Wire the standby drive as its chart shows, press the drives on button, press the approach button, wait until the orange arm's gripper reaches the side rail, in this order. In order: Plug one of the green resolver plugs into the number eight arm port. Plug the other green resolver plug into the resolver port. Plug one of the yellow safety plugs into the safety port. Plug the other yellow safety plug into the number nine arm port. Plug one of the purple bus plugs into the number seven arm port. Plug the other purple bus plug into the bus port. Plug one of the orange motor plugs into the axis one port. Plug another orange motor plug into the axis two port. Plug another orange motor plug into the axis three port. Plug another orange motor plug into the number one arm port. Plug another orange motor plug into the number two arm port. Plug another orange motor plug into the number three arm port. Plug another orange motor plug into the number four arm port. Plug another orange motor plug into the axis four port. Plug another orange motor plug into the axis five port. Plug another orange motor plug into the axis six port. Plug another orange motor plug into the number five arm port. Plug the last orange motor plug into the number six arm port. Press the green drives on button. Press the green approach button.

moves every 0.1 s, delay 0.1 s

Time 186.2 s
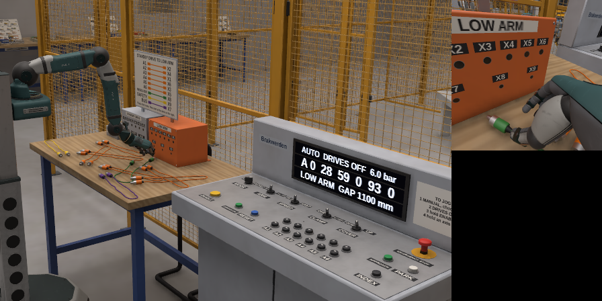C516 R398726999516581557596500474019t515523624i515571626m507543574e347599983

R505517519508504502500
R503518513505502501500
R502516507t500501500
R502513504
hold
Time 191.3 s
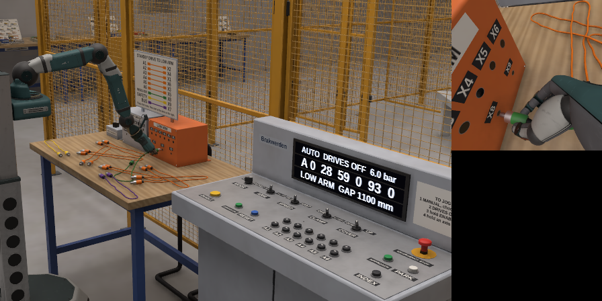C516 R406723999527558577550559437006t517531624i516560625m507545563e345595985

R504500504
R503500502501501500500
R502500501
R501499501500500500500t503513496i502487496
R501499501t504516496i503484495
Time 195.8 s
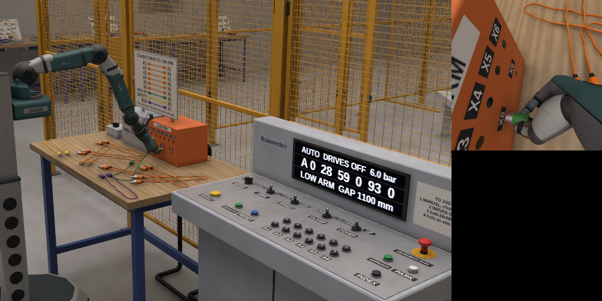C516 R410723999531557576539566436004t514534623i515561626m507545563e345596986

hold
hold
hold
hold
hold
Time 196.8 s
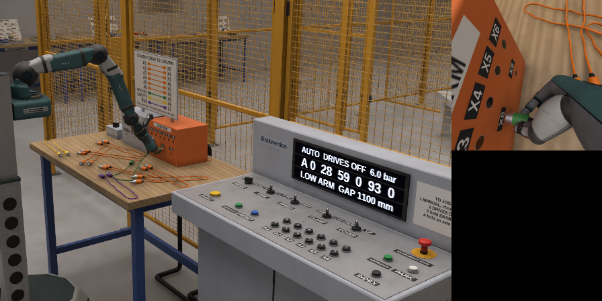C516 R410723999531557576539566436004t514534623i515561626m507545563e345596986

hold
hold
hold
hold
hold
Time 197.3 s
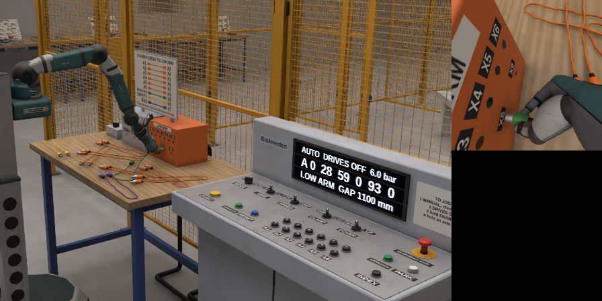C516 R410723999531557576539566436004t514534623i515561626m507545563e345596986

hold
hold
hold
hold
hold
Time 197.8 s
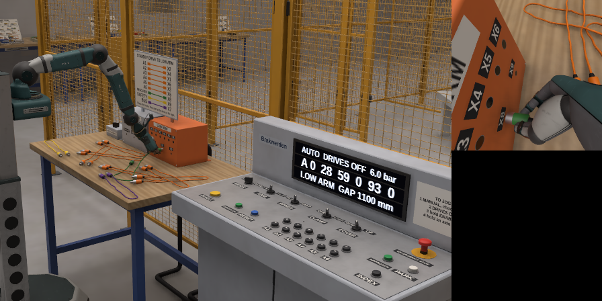C516 R410723999531557576539566436004t514534623i515561626m507545563e345596986

hold
hold
Rt503532485i507464481
R499500500t501516494i503481493
Rt500499500i500501500
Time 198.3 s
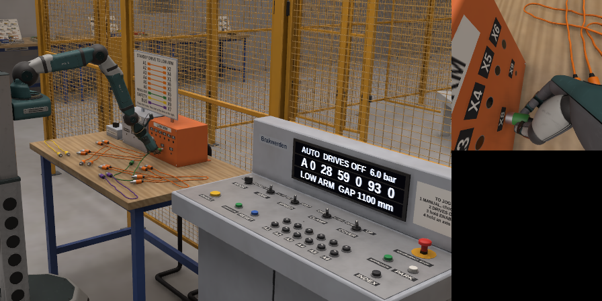C516 R410723999531557576539566436004t514534623i516561626m507545563e345596986

Rt500498500i499502500
R499499499t501496500i500504500
R497497496t501493500i500506499m500499503
R495494491500501500500t501493500i500506499m500499504
R491490485500502500500t501495501i500503500m500497506
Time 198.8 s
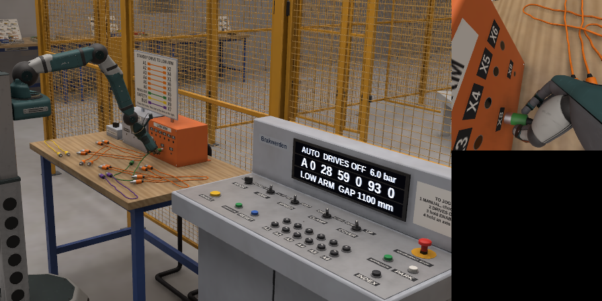C516 R409722999531557576538566435013t514528624i515567625m507544564e345595986

R486486481499500499500m500499507
R478483477495494496500i500499500m499500506
R472483475491486493500t500501500m499502504
R468495477485476488500t500501500m500500502
R466509479480468484500m500500502
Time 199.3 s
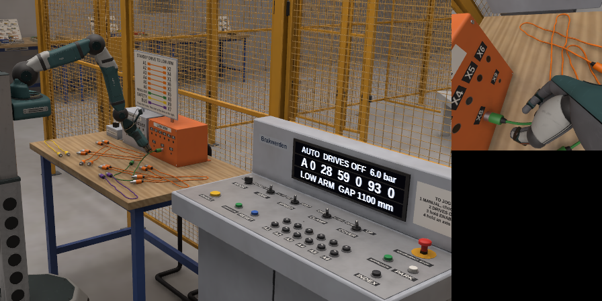C516 R398714999525562574553556436017t515525624i515569625m506543572e343584981

R466517481477465483500m500500502
R466518483476465483500
R466519483475466482500
R468518485476469483500
R480511491485481490500
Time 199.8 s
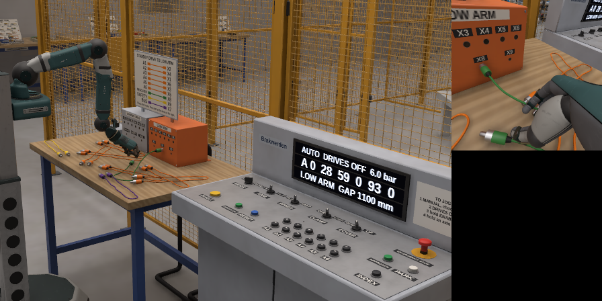C516 R379724999508586550595508471016t515525624i515569625m506543574e346589978

hold
R499501501499499500500
R500500501500500500500
hold
R500501502
R502505513502499499500
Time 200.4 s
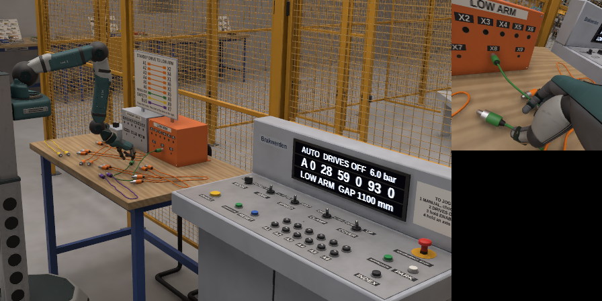C516 R375726998508590543598500482016t515525624i515569625m506543574e347592979

R504510523503498499500
R504515524503498499500
R504517519503499500500
R502516512
R501513506501500500500
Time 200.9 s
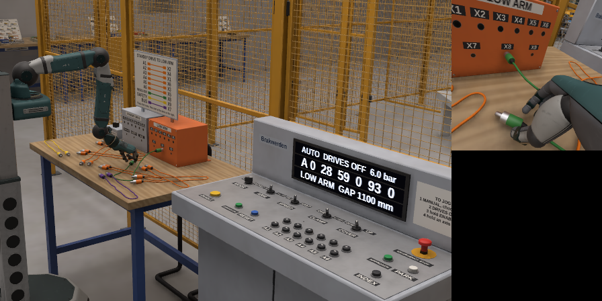C516 R377733999507588548599500484016t515525624i515569625m506543574e347600984

R500508503
hold
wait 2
Rt500505500i500495500
R500501500
Rt500505500i500495500
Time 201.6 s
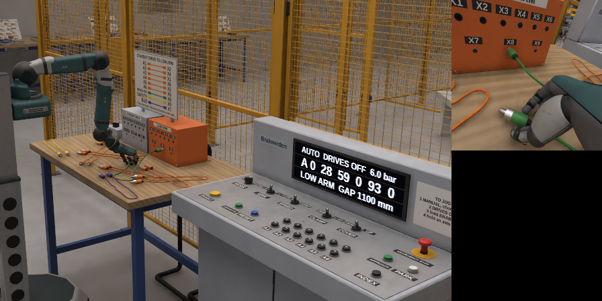C516 R377736999507587548599500485015t515526625i515568625m506543574e347604986

R501501500t499505500i500495500
Rt499505500i500495500
R501500500t499506500i500495500
R500491500t500506498i501495498
R499482502501500500500t501515495i503486495m500500498
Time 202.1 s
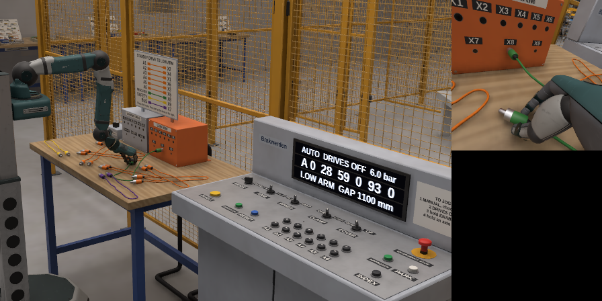C516 R377736999507587548599500485007t516530625i515562626m506543574e347603986

R495477512504502503500t502519493i503481493m500500497
R489477524507504507500t501512496i501489496
R484484537510506512500m500500497
R479493548512508515500t501513496i502488496m500500497
R477497552513509516500m500500497
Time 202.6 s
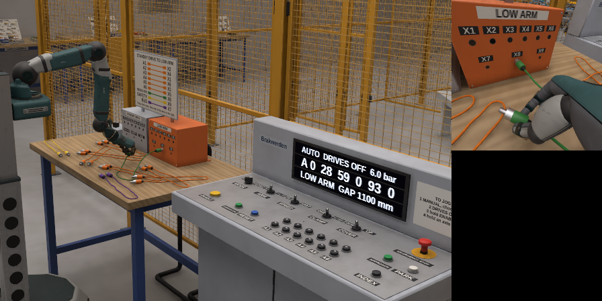C516 R373726999501582557597512480006t515532624i515561625m506543571e342593991

R477497552511510517500t502516495i503485495m500500497
R477496552510510517500t503518494i503483494m500500497
R476496553509511517500t503521493i503481493m500500497
R475496553508511517500t503523491i503478491m500500497
R475496553506512516500t504525490i504476490m500500497
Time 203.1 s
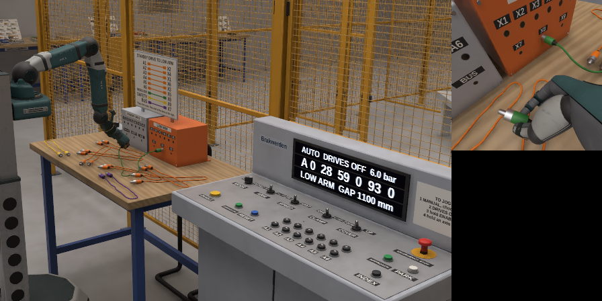C516 R360723999491567573583546468005t515532624i516561625m506544567e329590999

R476496553505513516500
R475496553504513516500m500501498
R475496552502514516500
R477497551501514515500
R484500547501513512500
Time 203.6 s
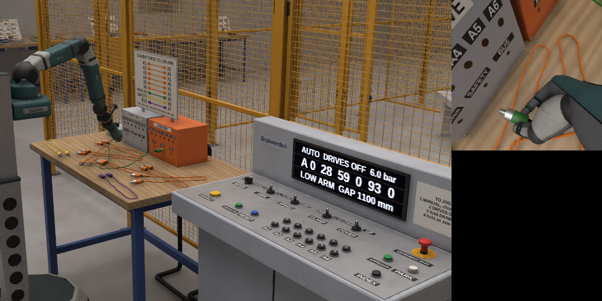C516 R347721999491558581555571456005t515533624i515561625m506545563e315590999

R493503540501511509500
R504506527500507505500
R510508516
R508505507t504521492i504478491
R504501501t503513496i502485495
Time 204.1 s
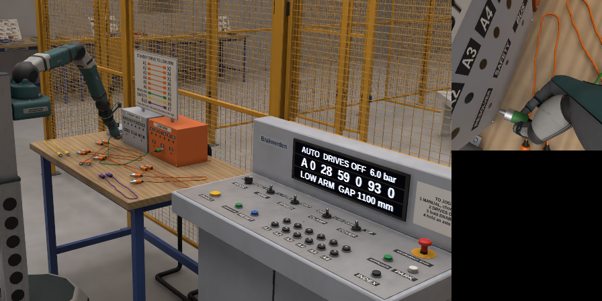C516 R345723999497556583536578448005t515533624i516561625m506545563e310598999

Rt503510497i501488496m500501499
hold
R500500500500501500500
R502499502498503502500i502489497
R505497504496505504500
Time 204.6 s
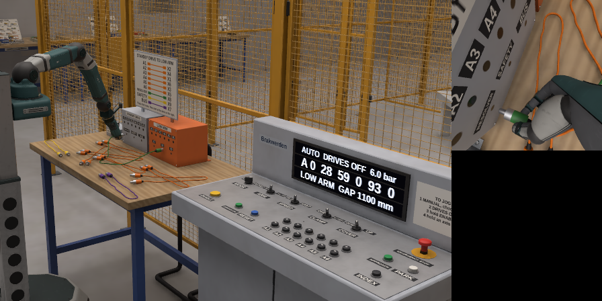C516 R346724999497556583536578449007t516532624i516561625m507546562e310599999

R504497504497504504500
hold
R500500500500500500500
hold
hold
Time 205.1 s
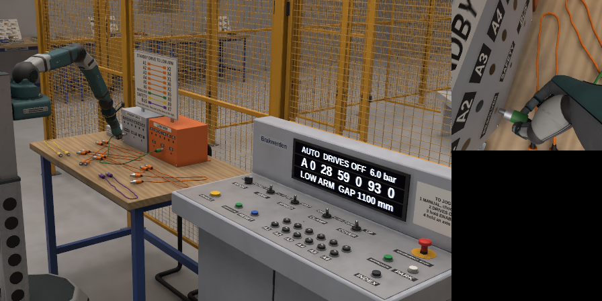C516 R348723999499559581530577444007t517532624i516562626m507546562e311600999

R501500500501499499500
R501500500504498497500
R501500501504498497500
R503499502
R504500502
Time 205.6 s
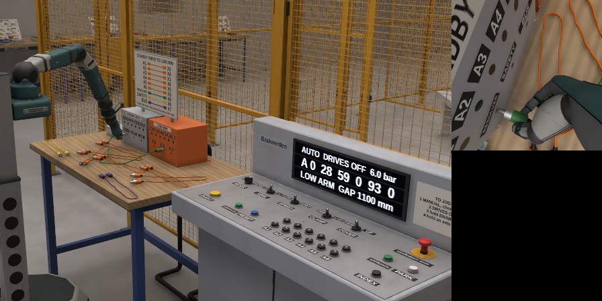C516 R348723999499556583534578448007t517532624i516562626m507546562e311600999

R504500502
R502500502500500500500
hold
hold
hold
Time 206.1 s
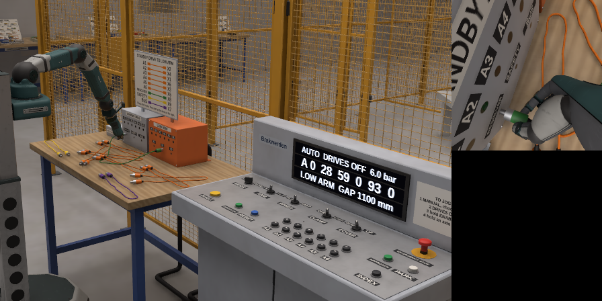C516 R349723999499556583534578448007t516532624i516562626m507546562e311601999

R502499502t502515496i502483494m500499501
R504499504t502516495
R506499505t503518494i503480492
R507499506t504521492i504477490
R507499506t505525490i505474488
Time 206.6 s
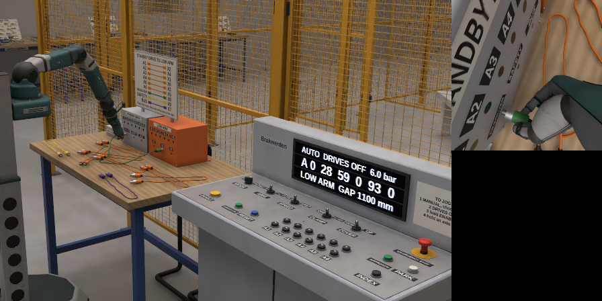C516 R350723999499556583534578447005t515533624i515562625m507545563e311602999

R507498506t506529488i506471486
R509498508500500499500t507531486i507468484
R510498509t508534483i508465481
hold
Rt506535483i507465481
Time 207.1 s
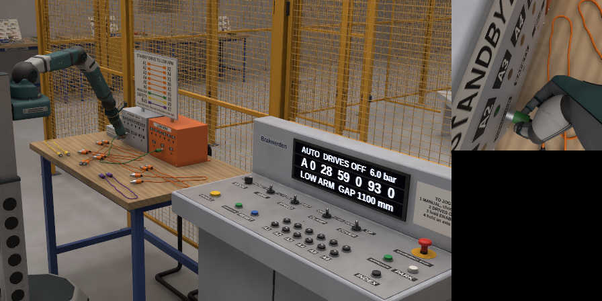C516 R352723999498557582534577447004t514534624i515561625m507545563e312604999

R504498504t506534483
R501498501
R499499499
R498499498
R498499498
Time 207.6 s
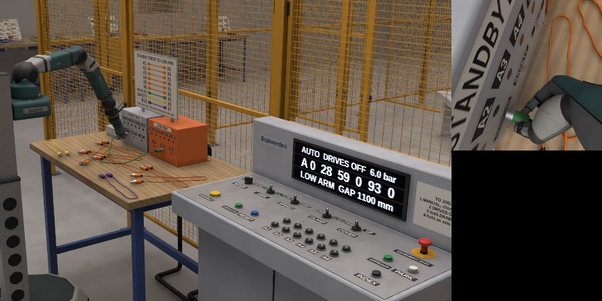C516 R352723999499557582534578447004t514534624i516561625m507545563e312603999

R499499498500500500500
hold
hold
hold
hold
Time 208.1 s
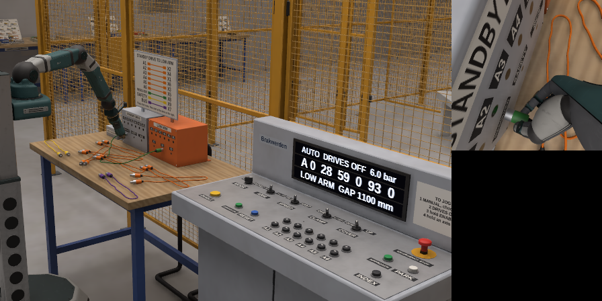C516 R352723999499557582534578447004t515534624i516561625m507545563e312602999

hold
hold
hold
hold
hold
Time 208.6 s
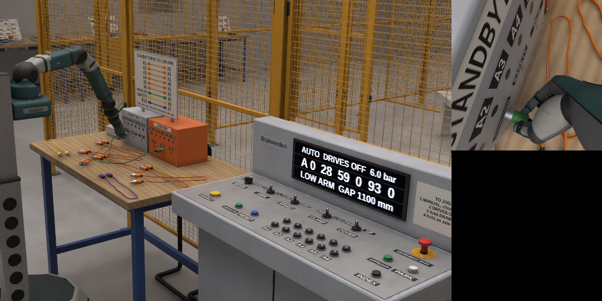C516 R352723999499557582534578447004t515534624i516561625m507545563e312602999

hold
hold
hold
hold
hold
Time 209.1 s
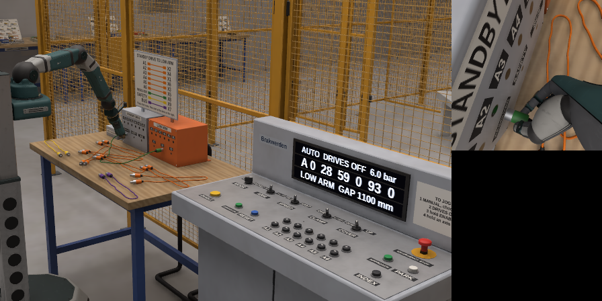C516 R352723999499557582534578447004t515534624i516561625m507545563e312602999

hold
hold
hold
hold
hold
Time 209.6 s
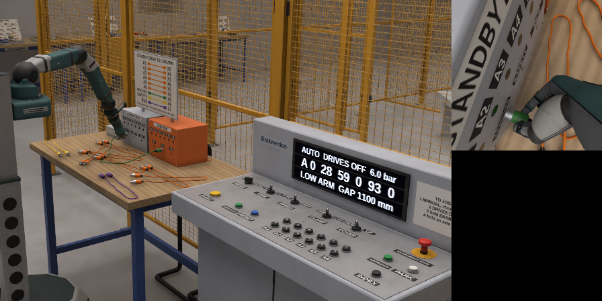C516 R352723999499557582534578447004t515534624i516561625m507545563e312602999

hold
hold
Rt503535483
hold
hold
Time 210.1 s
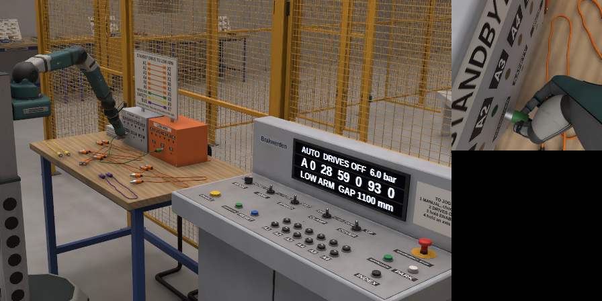C516 R352723999499557582534578447004t515534624i516561625m507545563e312602999

hold
hold
hold
hold
hold
